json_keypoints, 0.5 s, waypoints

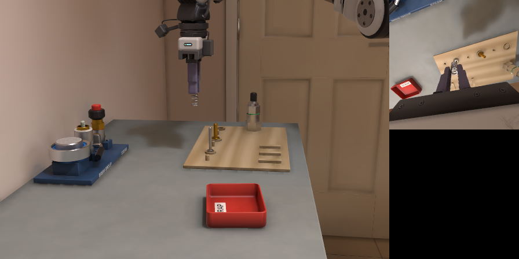R 656 -41 169, 1 0 -100, -6 -100 0, 17. Base. Camera 474 1038 360, 16 -95 -26, -99 -16 -2
{"arm": {"points": [654.8, -41.4, 289.1, 656.8, -23.1, 169.1, 654.5, -59.7, 169.0]}, "base": [0.0, 0.0, 0.000]}

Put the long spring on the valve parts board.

{"arm": {"points": [564.1, -78.3, 217.9, 564.8, -67.8, 97.9, 563.6, -88.1, 97.9]}}
